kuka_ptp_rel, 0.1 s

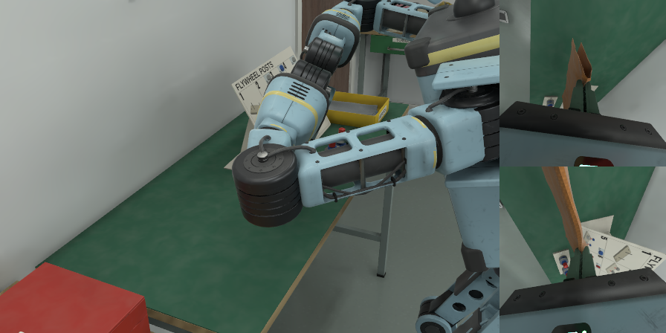R joints 120 19 -99 114 74 -101 -2, 455 -88 215, 38 -30 -87, 92 17 35, 2. L joints 97 41 -75 131 -115 83 3, 430 88 213, 38 -28 -88, 92 16 35, 2. Torso joints 456. Base. Camera 46 1074 721, 38 -80 -46, -91 -41 -4

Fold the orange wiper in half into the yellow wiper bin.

R: PTP_REL {A1 -0.02, A2 -0.08, A3 -0.01, A4 -0.14, A5 0.00, A6 0.01, A7 -0.06}
R: GRIP(3.0)
L: PTP_REL {A1 -0.04, A2 0.08, A3 0.01, A4 -0.05, A5 0.02, A6 -0.08, A7 -0.11}
L: GRIP(3.0)
SET_base({forward -6.4, left -14.2, turn_left 0.79})
